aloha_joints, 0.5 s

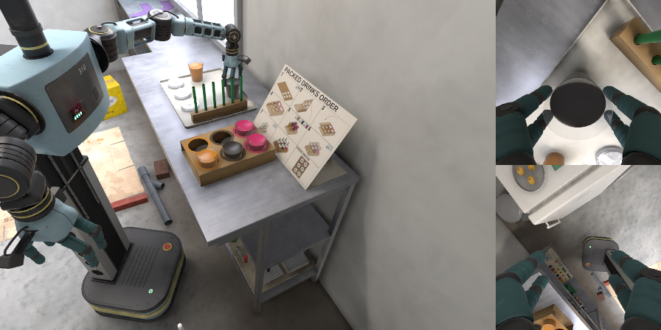R joints 128 102 -102 126 -80 115 21, 308 -412 1188, 0 0 -100, -100 -9 0, 84, tips 18 -50 132, 19 50 131, -19 50 131, -19 -50 131. L joints 79 75 -96 50 -81 76 -130, 423 644 982, 0 0 -100, -26 -97 1, 63, tips 18 39 131, 19 -41 131, -19 -43 131, -19 44 131. Torso joints 809. Base. Camera 673 -648 1698, -9 71 -70, 99 14 1
[1.374, 1.304, -1.668, 0.878, -1.421, 1.321, -2.277, 0.57, 0.018, 0.039, 0.131, 0.019, -0.041, 0.131, -0.019, -0.043, 0.131, -0.019, 0.044, 0.131, 2.239, 1.781, -1.772, 2.191, -1.400, 2.015, 0.374, 0.75, 0.018, -0.050, 0.132, 0.019, 0.050, 0.131, -0.019, 0.050, 0.131, -0.019, -0.050, 0.131, 0.809, 0.000, 0.000, 0.000]

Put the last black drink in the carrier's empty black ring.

[1.375, 1.305, -1.667, 0.876, -1.421, 1.323, -2.285, 0.39, 0.018, 0.030, 0.130, 0.019, -0.026, 0.130, -0.019, -0.029, 0.130, -0.019, 0.028, 0.130, 2.239, 1.780, -1.772, 2.191, -1.400, 2.015, 0.374, 0.75, 0.018, -0.050, 0.132, 0.019, 0.050, 0.131, -0.019, 0.050, 0.132, -0.019, -0.050, 0.131, 0.809, 0.000, 0.000, 0.000]
